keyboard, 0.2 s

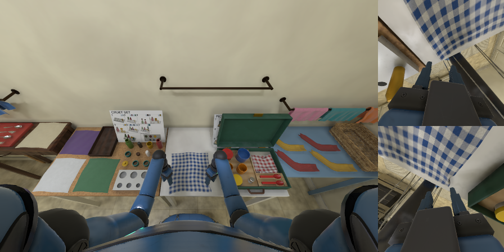R 140 887 235, -19 91 -37, 80 36 49, 45. L -143 887 235, 14 92 -37, 80 -32 -51, 46. Base. Head 0 50. Camera 982, 0 78 62, 100 0 0

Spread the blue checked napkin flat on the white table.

R> a1 r4 w13 i3 q7 z2 L> d4 r4 w12 i3 e7 z2
